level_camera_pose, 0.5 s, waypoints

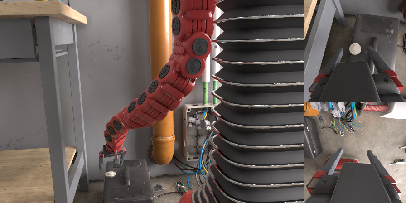R 382 295 1383, 0 100 0, 99 0 10, 80. L -202 551 1234, -20 82 54, 93 0 36, 80. Camera 789, -1 21 98, 100 3 0
R595574596500600500599500510080 L450638558480582554593500536080

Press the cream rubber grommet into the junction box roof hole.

L448648562479582554593500536066
